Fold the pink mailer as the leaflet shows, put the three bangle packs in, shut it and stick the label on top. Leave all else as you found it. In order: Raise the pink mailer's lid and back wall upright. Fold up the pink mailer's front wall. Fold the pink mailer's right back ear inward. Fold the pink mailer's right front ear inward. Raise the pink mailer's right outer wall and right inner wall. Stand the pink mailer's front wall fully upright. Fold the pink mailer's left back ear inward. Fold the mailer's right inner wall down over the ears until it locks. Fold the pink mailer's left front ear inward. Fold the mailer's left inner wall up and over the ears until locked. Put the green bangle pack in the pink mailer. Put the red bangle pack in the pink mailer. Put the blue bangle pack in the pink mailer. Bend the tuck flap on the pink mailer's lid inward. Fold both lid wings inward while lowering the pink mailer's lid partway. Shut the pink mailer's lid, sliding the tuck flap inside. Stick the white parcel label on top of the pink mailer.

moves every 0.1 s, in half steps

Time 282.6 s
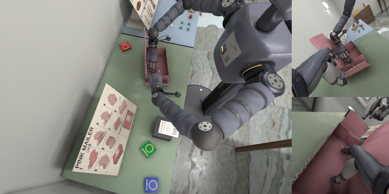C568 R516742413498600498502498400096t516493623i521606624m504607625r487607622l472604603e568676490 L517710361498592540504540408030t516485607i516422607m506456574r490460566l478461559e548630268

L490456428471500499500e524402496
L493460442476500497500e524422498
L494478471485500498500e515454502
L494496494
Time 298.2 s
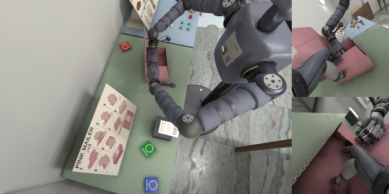C568 R516742411498600498504498400096t514489622i521606624m504609625r487607622l472604603e568677489 L515726382498592538503538408040t515478624i521424625m504423624r488428622l472426609e541649281

Rt501503501 L497532501475500499500
Rm500472502 L496534502472500497500
Rt502503501 L497536505469500497500t500491499i500505500
Rm501472501 L496538507472500500500t500489498i500504500m500502501
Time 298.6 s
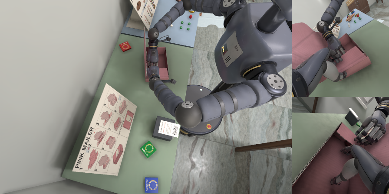C568 R517742411498600497504497400096t514488622i521606624m503609625r487607622l472604603e568677489 L515726381499597524503524403039t515482625i521428624m504427624r488430622l472427609e537638289

Rt502504501m501472501 Lt501486498i500505501m500502501r500501500l500501500
Rt503504501m501471501 Lt501484497i500505501m500502501
Rm501473500
L497538501489500498500t501482497i499506500
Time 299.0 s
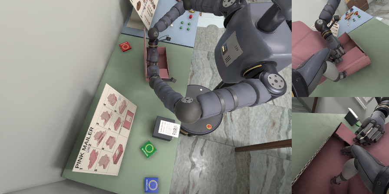C568 R516742412498600496504497400096t515490623i521606624m504596626r487607622l472604603e568677490 L515727381499598521504521402037t516480624i521428624m504427624r488430622l472428609e536635291

Rm501483500 Lt501481496i499507499m500504500r500501500l501501500
Rt503502500m500488501 Lt501482496i499509499m500505500l501502500
Rm500491501 Lt501490498i500507499r500502500l500502500
Rm500494501 Lt500495499i500508499m500504500r500503500l500503500
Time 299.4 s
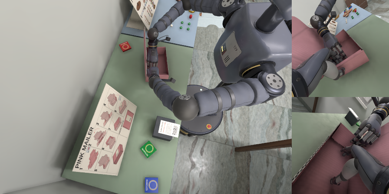C568 R516742412498600497504497400095t516489622i521606624m505592625r487607622l472604603e568677490 L515731381499598518504518402021t516467622i521432625m504431624r488432622l472430609e535636294

Rm499496502 Lt500494499i500509498m500504499r500504500l500503500
Rm499498502 Lt500492498i500509498m500504499l500503500
Rm499500503 Lt501489497i500509498m500504499r500503500l500503500
Rm499503503 Lt501491498i500507499m500502500
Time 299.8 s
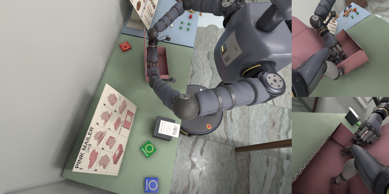C568 R516742412498600498504498400095t516490622i521606624m505594624r487607622l472604603e568677490 L516731381499598517504517402016t516466622i521435624m504434624r488435622l472434609e535635294

Rt501502501m499505503 Lt500496500i500504500m500500501r500502500
Rm499507503 Lt500498500i500503499
Rm498510503 Lt500501500i500501499
Rm498513502 Lt500502501m500499500
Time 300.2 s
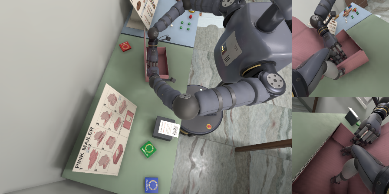C568 R516742412498600497504497400093t516492623i521606624m505595626r487607622l472604603e568677490 L516730381499598517504517402019t515469623i521435625m504434625r488436622l472435609e535635294

Rm498516502 Lt500503501i500500501
Rm498518501
Rm498519500 Li500501500m500501500l500502500
Rm497521499
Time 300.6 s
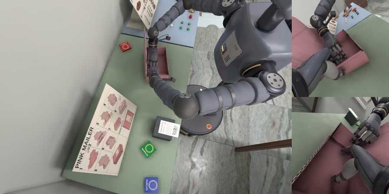C568 R516742413498600497504497400093t516494624i521606624m505598627r487607622l472604603e569676490 L516730382499598517504517402023t515472624i521434625m504433625r488436622l472435609e535635294

R503534499m497521497 L495504497
Rm498516497 Lr500499500
Rm499505498 Li500501500r500501500
R505530508m499500500 L495504501t500504500i500498500m500498500r500495499l500492500
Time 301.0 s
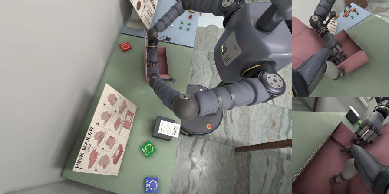C568 R516742412499600500504500400096t516491623i521606624m502619624r487607622l472604603e567677489 L516731381499598518503518402023t515471624i521433625m504433625r488435622l472437609e535635294

Rm500496501 Li500497500r500494499
Rm501493501 L496504500m500498500r500494500
Ri500499500m501491502 Lr500498500
Rm502490503 Lr500501500
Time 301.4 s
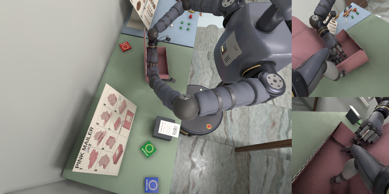C568 R516742412499600500504500400096t516491623i521606624m502619623r487607622l472604603e567677489 L515731381499598518504518402030t515475624i521430625m504431625r488429621l472429609e535635294

R504528509m502487503
Rm502485503 Li500501500
Rt500502500m502483503
Rm502482504 Lm500500501
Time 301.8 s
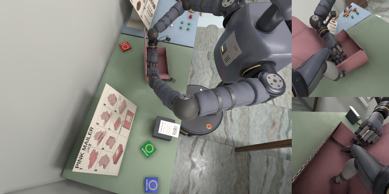C568 R516742412499600500504500400096t516490623i521606624m503614623r487607622l472604603e567677489 L515731381499598518504518402030t515475624i521430625m504430625r488431621l472429609e535635294

Ri499500500m502482504 Li500501500
Ri499499500m502481504
Ri499497501m502481504 Li500502500m500501500
Rt499503501i500499501m501481504
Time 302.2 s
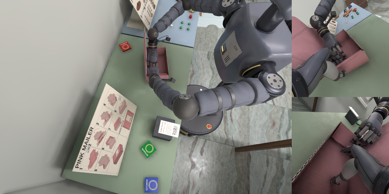C568 R516742412498600498504498400096t516489622i520604624m504609624r487607622l472604603e568677489 L515731381499598518504518402030t515475624i521431625m504430626r488431621l472429609e535635294

Ri501501500m501481503
Lm499501500
Lt500503501i500498500m499498500r500497500l500497500
Rt498503500i500503499m502486503 L497500501510500499500i500497500m500497500r500496500l500496500
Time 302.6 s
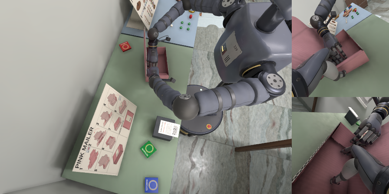C568 R516742412498600498503498400096t516489623i521602625m504605625r487607622l472604603e568677489 L515730381499598519503519402032t515477624i521430626m503429626r488429621l472427609e535635294

Rm502487503 L498496499523500500500t500502500m500498499r500497500l500497500
Rt498504501 L498494496531500500500t500505500i500495500m500495499r500495500l500495500
Rm502487503 L496492495533500499500t500501500i500499500m500499500r500499500l500499500
L495490497532500501500t500506500i500494500m500494500r500495500l500495500
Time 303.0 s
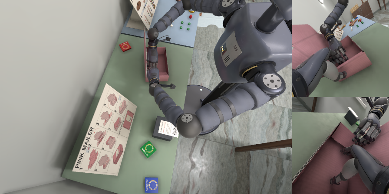C568 R516742412498600497503497400096t516489623i521605625m504605625r487607622l472604603e568677490 L516728381499591541503541409039t515480625i521426626m503426625r488425621l472423610e541650281

L495488497532500501500t500502500i500498500m501499500r500499500l500499500
Rt497504501m501488503 L497488498532500501500t500507500i500494500m501494500r500494500l500494500
Rm501489503 L497490498531498500500t500502500i500499500m500499500r500498500l501498500
L497486486522498499500t500503500i500497500m500497500r500497500l501497500
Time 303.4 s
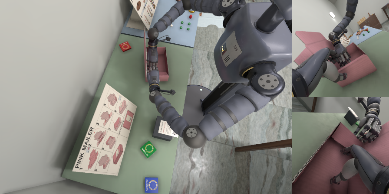C568 R516742412498600497503497400096t516489623i521605625m504605626r487607622l472604603e568677490 L515724381497580560504560420049t515485625i521421626m504421625r488421621l472418610e549665273

Rt497503500 L497484475t500499500i500500499m499500500r500500501l500500499
Rm502490503 L496496495507500500500i500500499m500501500
L495512527510500499500t500499500i500501500m500501500r500501500l500501500
Rt497503501 L495518535503502499500
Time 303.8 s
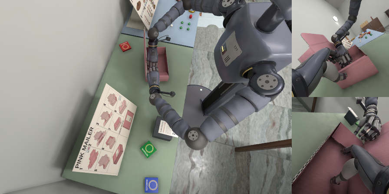C568 R516742412498600497503497400096t516490623i521605625m504605626r487607622l472604603e568677490 L515724382497576565503565424048t515485625i521421625m504422625r488421622l472419609e552669271

Rt497504501m502490502 L495514523491502499500
L497510512482500499500
Rt496503501 L498512508479500499500t500499500i500502500m500501500r500502500l500502500
Rt496503501m502491502 L498512508479500499500t501493500i500503500m500502500r500506500l500506500
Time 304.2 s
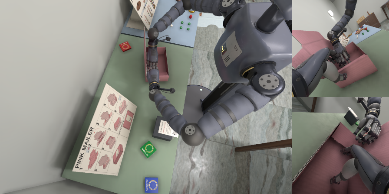C568 R516742412498600497503497400096t516490623i521605625m504605626r487607622l472604603e568677490 L515726383498584555503555416049t515486625i521423625m504422625r488422622l473420609e548664275

Rt496503500m501492502 L496510507478500498500t501492499i500503500
L497508505475500499500t501492499i500503500m500502500r500505500l500504500
L497510505475500499500t500492499i500503500m500502500r500503500l500503500
Rm502493501 L497510505478500498500i500503499m500503499r500503500l500503500
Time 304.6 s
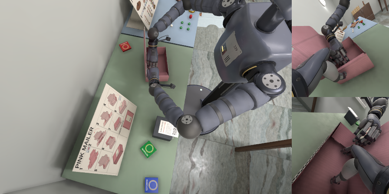C568 R516742412498600497503497400096t515490623i521605625m504605626r487607622l472604603e568677490 L515728383498592539504539408040t515481624i521427625m504425625r488428622l472426609e541653281

L496510502479500499500t501493499i500503499l500503500
L497510501482500499500t501492499i500503500m500503500r500502500
L497510501482500499500t501492499i500503500m500503500r500502500l500502500
L497510501479500499500t501492499i500504500m500503500r500502500
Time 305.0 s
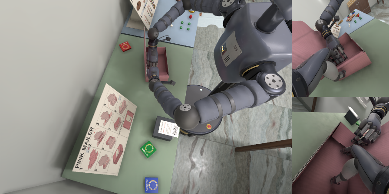C568 R516742412498600498503498400096t515490623i521605625m504606625r487607622l472604603e568677490 L515730382499596528504528404032t515476623i521430625m504428625r488431622l472429609e537643288

Rm502493502 L497510501477500500500t501491499i500505500m500503500r500503500l500503500
L497508501482500499500t501491498i500505499m500503499
Lt501490498i500506498m500504499r500503500l500503500
Lt501490498i499508498m500504499r500503500l500503500
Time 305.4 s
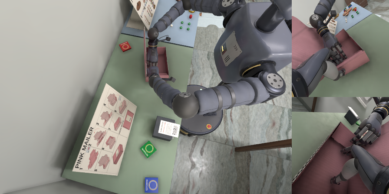C568 R516742412498600498503498400096t515490623i521605625m504606625r487607622l472604603e568677490 L515731381499599516504517401022t515470623i521433624m504432624r488434622l472432609e535634295

Lt501490498
Lt501489497i500508499m500503500r500503500
Rm501494503 Lt502488497m500503500l500502500
Lt501491498i500506499r500503499
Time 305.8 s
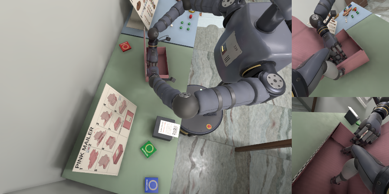C568 R516742412498600498503498400096t515490623i521605625m504606625r487607622l472604603e568677490 L515731381499599516504516401017t515468623i521436625m504435624r488436622l472435609e535634295

L496504502498500499500t501496499i500503499m500501500r500503499
L496508502494500499500t501500500i500501499r500502499
R504520509 L496512502488500500500t501497499i500503499
R504490509 L498516508481500500500t501493498i500505499m500501500
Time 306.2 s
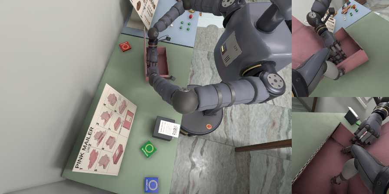C568 R516742412499600498503498400096t513492623i521605625m503606626r487607622l472604603e568677490 L515732381499599510504510401017t516468623i521437624m504435624r488437621l472436609e534632299

R503458507 L497520510478500498500t501485495i499507498m500503499r500501500
R501432503t501497501m501499500 L499520506479500499500t502480493i499509497m500505498r500502499
R504426500501500503500t502496500m499505498 L501520498484500500500i499509497r500503499
R512428503494500513500t503496500 L501524494t502480493i500510497m500504499l500501500
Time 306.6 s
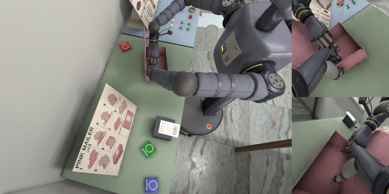C568 R517728413497600499504499400096t514489623i521605625m505604626r487607622l472604603e568672493 L515734382500600498504498400013t515466622i520438623m504437623r487438621l472436609e533625312

R525436506488498523500m499504499e542456542 L500526493t502480493r500502500
R541450509486496527500m500502499 L500526493
R556460513487496525500 L498526492501500498500
R563468512487498525500 L498526492503500499500
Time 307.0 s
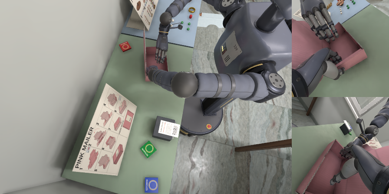C568 R527716415477597489507490401096t515487623i521605625m504606625r487607622l472604603e581661503 L515734382500600499504499400013t516466622i521438623m504437623r487438621l472437609e533625312

R553476509489498522500 L498526492503500499500
R526488504495498511500
R503500502499500502500
L497526493
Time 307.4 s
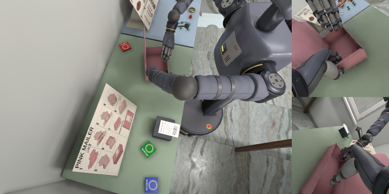C568 R533714416470594485508487401096t515487623i521605625m504607625r487607622l472604603e590654508 L515734382500600501504501400013t516465622i521438623m504437623r487438621l472437609e533627309

hold
R496502500
hold
R491504499
hold
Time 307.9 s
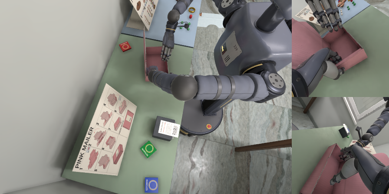C568 R533714416470594485508487401096t515487623i521605625m504607625r487607622l472604603e589654507 L515734382499600501504501400013t516465622i521438623m504437623r487438621l472437609e533627309

hold
hold
Rt501501500i500502499
Rt523515503i501506498m500505500r500501500
Rt551545494i503524487m500517497r499510496l498503498
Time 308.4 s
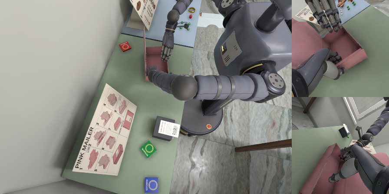C568 R532714416470594485508487401096t530496625i522607624m504610625r487608621l472604603e589654507 L515734382499600501504501400013t516465622i521438623m504437623r487438621l472437609e533627309

Rt557573475i504533479m500534487r498521491l495507495
Rt528587457i504528479m500532484r497525487l491515488
Rt490574457i503518483m500522485r496524482l491515487
Rt477544474m500511491r497515487l493513487
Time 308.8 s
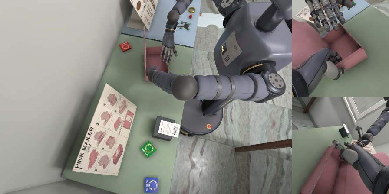C568 R532714416470594485508487401034t569594579i526639603m504647608r483638604l463617593e589654507 L515734382499600501504501400013t516465622i521438623m504437623r487438621l472437609e533627309

Rt486515493i501499500m500506495r499506495l497504495
Rt498497505i499472516m500490508r500496504l498502497
Rt499486514i496425510m500437521r502461521l500488508
Rt490477520i495410471m501398491r505413506l507448512
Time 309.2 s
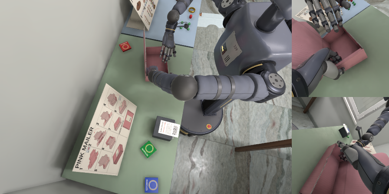C568 R532714416470594485508487401000t559592586i523581619m504607626r484615618l462610598e589654507 L515734382499600501504501400013t516465622i521438623m504437623r487438621l472437609e533627309

Rt477471521i496439446m501412448r507406461l515422485
Rt478478512r505442438l515438458
Rt486489505l511476454
Rt496497500i500500494r500501483l504498475
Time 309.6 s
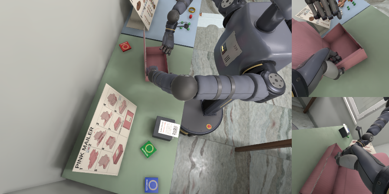C568 R532714416470594485508487401000t536568602i520541567m505540569r490537561l478537559e589654507 L515734382499600501504501400013t516465622i521438623m504437623r487438621l472437609e533627309

Rt499498500i500501496m500501494r500501495
R493502489
R489508456t499498500l500500499
R486512423
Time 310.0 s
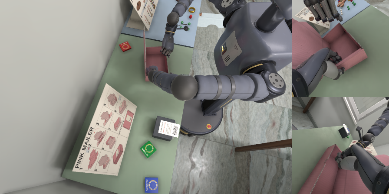C568 R532715410470594485508487401000t535566602i520542563m505541564r490537559l478537555e586658506 L515734382499600501504501400013t516465622i521438623m504437623r487438621l472437609e533627309

R483512412
R483512412t499500500
R483512412
R486518419
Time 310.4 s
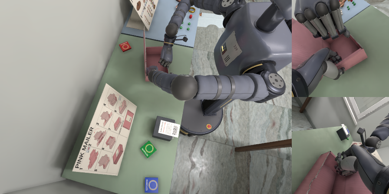C568 R529717390470594485508487401000t535566602i520542563m505541564r490537558l478537555e573673494 L515734382499600501504501400013t516465622i521438623m504437623r487438621l472437609e533627309

R489540437
R492554460
R494544482
R496530500
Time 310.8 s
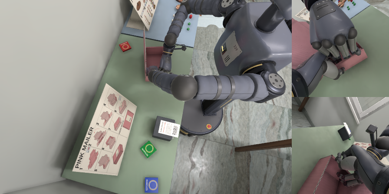C568 R528725383470594485508487401000t535566602i520542563m505541564r490537558l478537555e568682486 L515734382500600501504501400013t516465622i521438623m504437623r487438621l472437609e533627309

R496526507
R496526507
R496526507
R497528505t500498502
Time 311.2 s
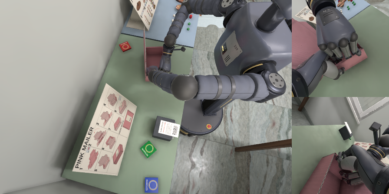C568 R528729384470594484508486401000t534569598i520543563m505541564r490537558l478537555e570682487 L515734382499600501504501400013t516465622i521438623m504437623r487438621l472437609e533627309

R496528502
R496526502
hold
R497520501t501495506
R497504498t501494507 L497526493498508499500
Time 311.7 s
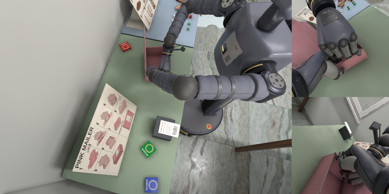C568 R528729384471594484508486401000t534569597i520543563m505541564r490537558l478537555e570682487 L515734382499600501504501400013t516465622i521438623m504437623r487438621l472437609e533627309

R497484493t501494507 L497526493498514499500
R497468493t501493507 L497526493497516498500
R495464497t500498503 L499526495497514498500
R497480501t500502499
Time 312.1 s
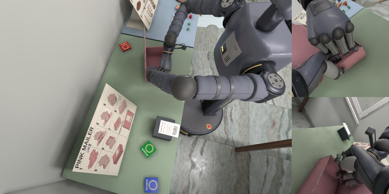C568 R528723383470594485508487401000t535562605i520542563m505541564r490537558l478537555e568681487 L514734382500600501493501400012t517465622i521437624m504438623r487439621l472437609e533628310

Rt499503497
R496500500 Lr500502500
hold
R496506500t500501499 Lt500484494i500510498
